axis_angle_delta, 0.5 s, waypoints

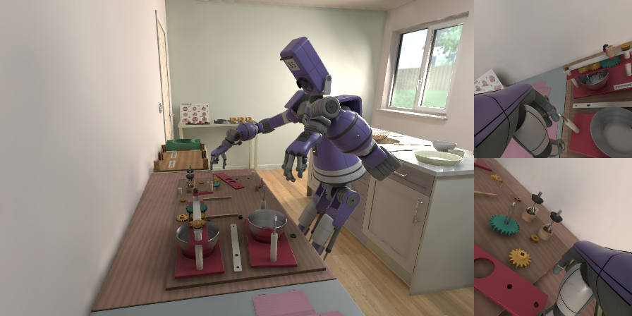R 531 -248 62, 8 3 -100, 93 36 8, 44, tips 15 6 124, 15 87 126, 6 44 75, -10 40 66. L 364 521 273, 0 0 -100, -86 -50 0, 28, tips 15 -26 124, 24 -69 125, 6 -69 125, -10 -40 66. Base. Camera 668 1226 542, -16 -95 -28, -99 17 0

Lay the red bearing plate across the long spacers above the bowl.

right position: -0.4 -0.4 0.3; rotation: -0.30 0.95 0.00 4.5; gripper: 4.4; thumb: 0.0 0.0 0.0; index: 0.0 0.0 0.0; middle: 0.0 0.0 -0.1; ring: 0.0 0.0 -0.1
left position: 0.0 0.0 0.0; gripper: 2.8; thumb: 0.0 0.0 0.0; index: 0.0 -0.1 0.0; middle: 0.0 0.0 0.0; ring: 0.0 0.0 0.0
base: 0.0 0.0 0.0
